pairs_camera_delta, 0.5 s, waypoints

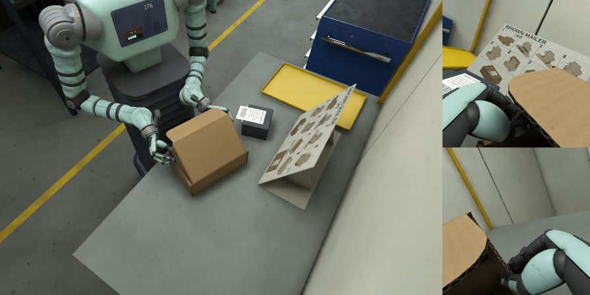R -174 38 1011, 88 47 10, -34 76 -55, 2, tips 14 30 104, 18 44 106, 5 44 106. L 20 -76 1087, 28 93 -25, -96 25 -16, 0, tips 17 -38 103, 17 -48 105, 3 -47 105. Base. Camera 1773, 1 -58 -81

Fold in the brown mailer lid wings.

R: position x=-2 y=-3 z=+0 rotation rx=+0.5 ry=-0.4 rz=-0.9 grip=+8 thumb thumb_x=+0 thumb_y=-5 thumb_z=+0 index index_x=+0 index_y=+7 index_z=+0 middle middle_x=+0 middle_y=+6 middle_z=+0 | L: position x=-1 y=+3 z=+2 rotation rx=+0.3 ry=-0.2 rz=+0.6 thumb thumb_x=+0 thumb_y=-27 thumb_z=-16 index index_x=-1 index_y=+23 index_z=-11 middle middle_x=+1 middle_y=+11 middle_z=-6 | base forward=+0 left=+0 turn_left=+0.0
